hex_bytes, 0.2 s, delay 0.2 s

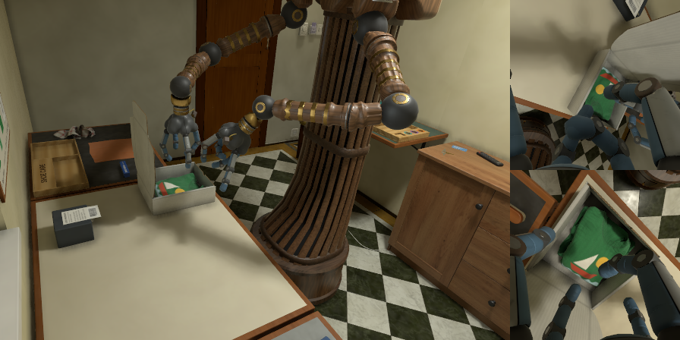R -247 630 1277, 0 100 0, 45 0 -89, 161, tips 0 -91 179, 21 0 166, 0 90 179, -49 0 183. L -106 568 1111, -60 80 4, -74 -54 -40, 29, tips 0 32 177, 146 0 157, 0 -17 179, 26 0 113. Base. Camera 1568, 4 47 88, 100 -9 0

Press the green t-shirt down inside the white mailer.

81E80086A8038048B22D78008008007B58007BE8008008007B58007FF800800800800800800D8E800800800800800800800800800800800800800800800
